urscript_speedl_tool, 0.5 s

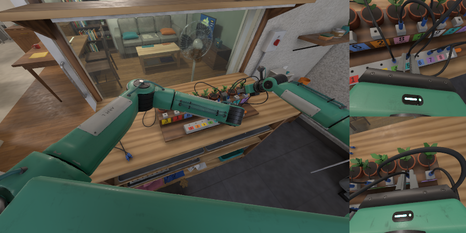R 422 462 616, -23 72 66, 95 1 32, 11. L 243 506 455, 4 72 69, 100 0 -6, 11. Base. Head 6 49. Camera 597, 0 76 65, 100 0 0

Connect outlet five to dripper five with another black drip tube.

speedl(in_tool([0.002, -0.003, 0.001, 0.00, 0.00, 0.00]), a=5) # right
rq_move(255) # right
speedl(in_tool([0.001, -0.004, 0.002, 0.00, 0.00, 0.00]), a=5) # left
rq_move(254) # left
set_base([0.000, 0.000, 0.000])
set_head([0.00, 0.00])
